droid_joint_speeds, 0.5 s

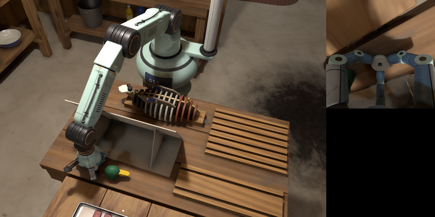R joints 9 62 62 1 52 139, 641 -100 858, 0 0 -100, -85 -53 0, 32, tips 0 -25 131, 21 12 131, -21 11 131. Torso joints 321. Base. Camera 1059 305 1882, -61 -17 -77, -30 95 2

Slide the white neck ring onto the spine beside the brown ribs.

[-0.06, -0.17, 0.00, -0.01, 0.18, 0.06, 0.87, 0.000, 0.000, 0.000, 0.000, 0.000, 0.000, 0.000, 0.000, 0.000, 0.000, 0.000, 0.000, 0.000]
